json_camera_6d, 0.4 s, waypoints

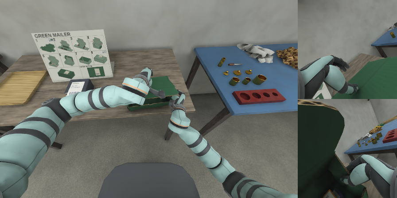R 123 -43 589, -48 -54 69, 87 -40 29, 1, tips 13 30 104, 18 44 105, 4 44 105. L 7 -81 500, 21 20 96, 0 98 -20, 50, tips 13 -11 104, 18 -73 105, 3 -73 105. Base. Head 0 46. Camera 1342, 0 -58 -81
{"right": {"position": [0.123, -0.043, 0.589], "rotation": [-0.125, -0.738, -0.663, 0.869, -0.404, 0.286], "gripper": 0.001, "thumb": [0.013, 0.030, 0.104], "index": [0.018, 0.044, 0.105], "middle": [0.004, 0.044, 0.105]}, "left": {"position": [0.007, -0.081, 0.500], "rotation": [0.977, -0.040, -0.211, -0.003, 0.979, -0.203], "gripper": 0.050, "thumb": [0.013, -0.011, 0.104], "index": [0.018, -0.073, 0.105], "middle": [0.003, -0.073, 0.105]}, "base": [0.000, 0.000, 0.000], "head": [-0.001, 0.804]}

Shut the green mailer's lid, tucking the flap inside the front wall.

{"right": {"position": [0.123, -0.043, 0.589], "rotation": [-0.125, -0.739, -0.662, 0.867, -0.405, 0.289], "gripper": 0.000, "thumb": [0.015, 0.037, 0.103], "index": [0.017, 0.039, 0.104], "middle": [0.004, 0.043, 0.105]}, "left": {"position": [0.008, -0.079, 0.521], "rotation": [0.978, -0.025, -0.209, -0.008, 0.988, -0.157], "gripper": 0.058, "thumb": [0.011, -0.002, 0.104], "index": [0.018, -0.074, 0.105], "middle": [0.004, -0.073, 0.106]}, "base": [0.000, 0.000, 0.000], "head": [0.000, 0.803]}
